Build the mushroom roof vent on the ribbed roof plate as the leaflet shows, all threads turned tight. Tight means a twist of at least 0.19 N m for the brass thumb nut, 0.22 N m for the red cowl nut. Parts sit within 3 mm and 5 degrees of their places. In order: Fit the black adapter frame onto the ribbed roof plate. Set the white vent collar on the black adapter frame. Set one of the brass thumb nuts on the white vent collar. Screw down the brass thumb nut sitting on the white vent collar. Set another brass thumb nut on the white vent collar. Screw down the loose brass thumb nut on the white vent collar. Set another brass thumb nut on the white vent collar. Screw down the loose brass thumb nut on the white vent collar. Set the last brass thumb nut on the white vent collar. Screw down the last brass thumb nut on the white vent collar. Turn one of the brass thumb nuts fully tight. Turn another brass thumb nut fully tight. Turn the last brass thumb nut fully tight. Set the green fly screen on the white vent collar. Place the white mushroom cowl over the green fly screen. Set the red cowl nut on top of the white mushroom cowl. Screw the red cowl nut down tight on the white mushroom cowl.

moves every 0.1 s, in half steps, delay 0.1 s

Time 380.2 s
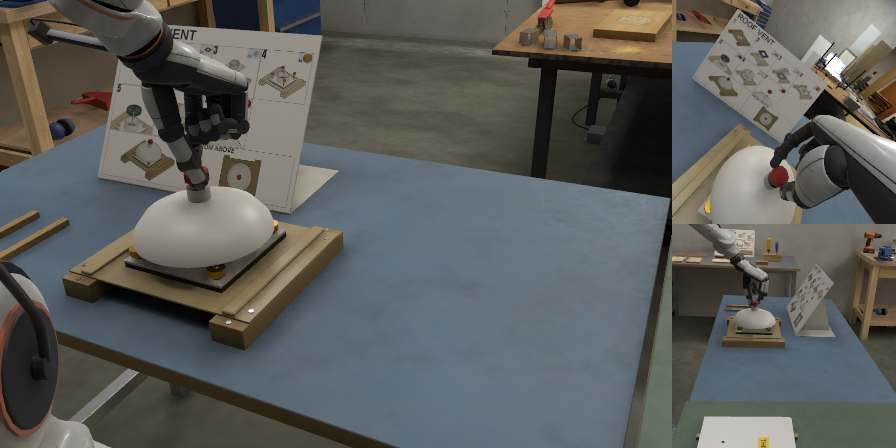C528 R448591464501600501544499590003t503549676i540582678m510564599r486558588l469558580e437474343

Rt513508498i492492496
Rt515508498i492492496
Rt515509497i491491496
Rt516511497i492490496
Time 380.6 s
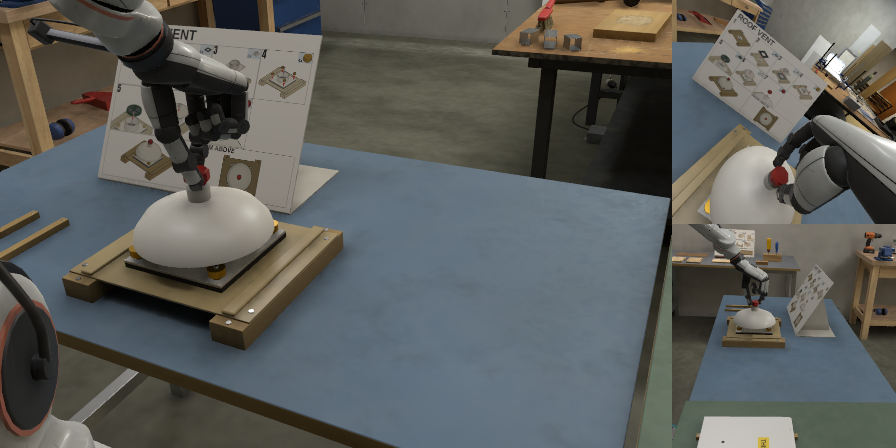C528 R448591464500600501544499590012t509542676i532588678m510564599r486558588l469558580e437474343

Rt515513496i492488496
Rt513515496i495487496
Rt506501499i496500499
Rt502498499i498503499
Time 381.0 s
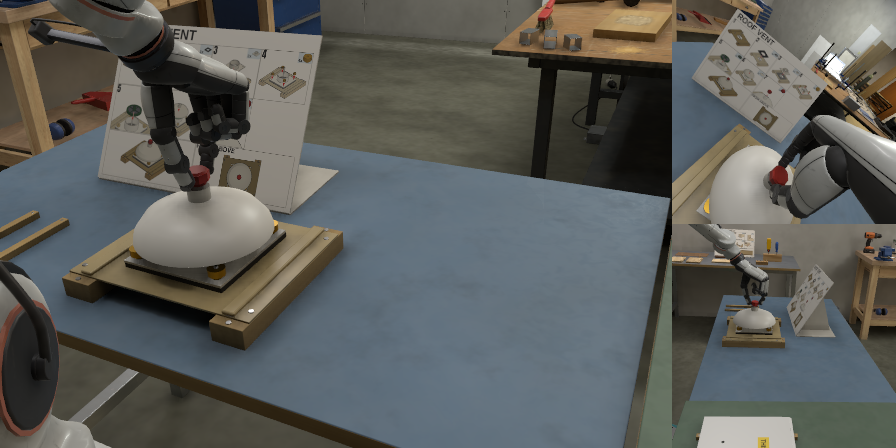C528 R448591464501600501544499590016t521540677i522591678m510564599r486558588l469558580e437474343

Rt501496499i500504499
Rt497498500i504502500
Rt489501500i511499500
Rt482506500i517494500
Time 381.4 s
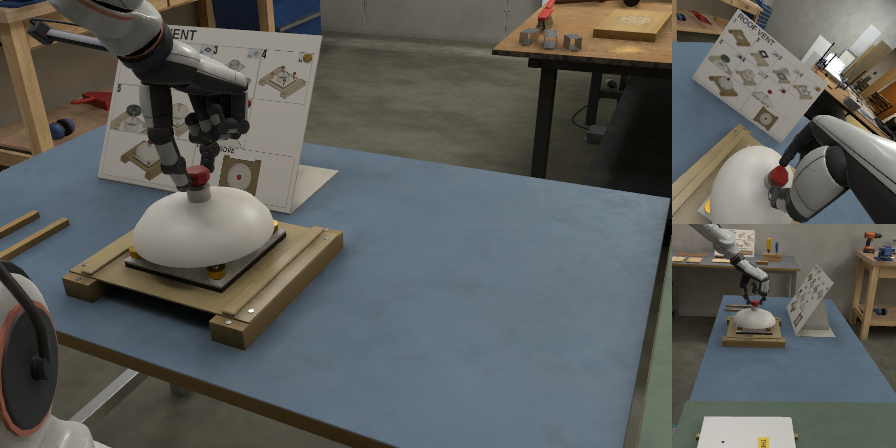C528 R448591464501600501544499590021t517536676i527594678m510564599r486558588l469558580e437474343

Rt482510500i517491500
Rt490510500i510491500
Rt500511500i500490499
Rt508513499i493487497
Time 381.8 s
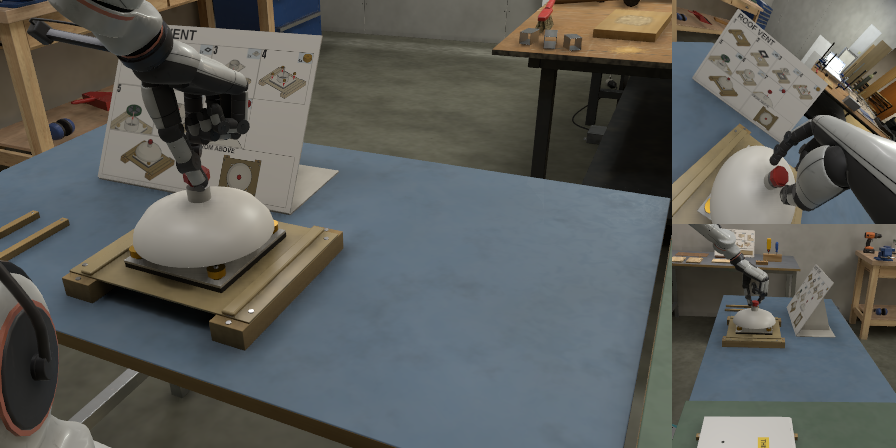C528 R448591464501600501544499590007t500546676i543585678m510564599r486558588l469558580e437474343

Rt510513498i492487496
Rt512508499i494491497
Rt513507499i494491497
Rt513508499i493492497
